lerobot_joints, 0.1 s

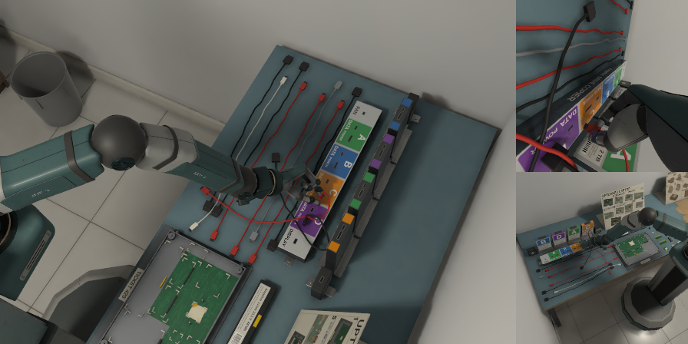R joints 51 72 80 -28 -70, 483 -573 73, -10 -78 -61, 99 -4 -11, 1, tips 16 36 124, 16 58 125, 6 45 62. Torso joints 768. Base. Camera -92 -757 1431, 39 23 -89, 38 -92 -7
{"j1.pos": 51.4, "j2.pos": 71.9, "j3.pos": 80.2, "j4.pos": -28.1, "j5.pos": -70.4, "grip.pos": 1, "thumb_x.pos": 15.5, "thumb_y.pos": 35.8, "thumb_z.pos": 124.2, "index_x.pos": 15.8, "index_y.pos": 58.1, "index_z.pos": 125.4, "middle_x.pos": 6.5, "middle_y.pos": 44.9, "middle_z.pos": 62.4, "t1.pos": 768.5, "forward.pos": 0.0, "left.pos": 0.0, "turn_left.pos": 0.0}

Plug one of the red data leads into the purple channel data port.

{"j1.pos": 51.4, "j2.pos": 71.7, "j3.pos": 80.8, "j4.pos": -28.4, "j5.pos": -70.4, "grip.pos": 0, "thumb_x.pos": 19.0, "thumb_y.pos": 63.7, "thumb_z.pos": 112.0, "index_x.pos": 21.1, "index_y.pos": 31.1, "index_z.pos": 112.8, "middle_x.pos": 6.5, "middle_y.pos": 45.0, "middle_z.pos": 62.4, "t1.pos": 768.5, "forward.pos": 0.0, "left.pos": 0.0, "turn_left.pos": 0.0}
